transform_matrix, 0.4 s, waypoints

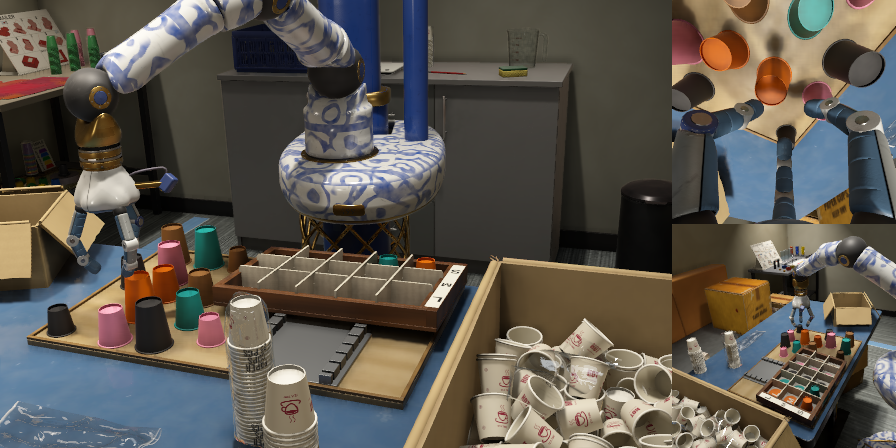R 571 -268 111, 1 1 -100, 98 -20 1, 48, tips 0 -32 146, 27 16 146, -27 16 146. Base. Camera 1575 227 546, -93 -15 -34, -14 99 -4
matrix: 0.205 0.979 0.007 0.571 0.979 -0.205 0.007 -0.268 0.008 0.005 -1.000 0.111; gripper: 0.048; thumb: 0.000 -0.032 0.146; index: 0.027 0.016 0.146; middle: -0.027 0.016 0.146
base: 0.000 0.000 0.000

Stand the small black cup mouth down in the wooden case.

matrix: 0.205 0.979 0.001 0.602 0.979 -0.205 0.000 -0.347 0.000 0.001 -1.000 0.091
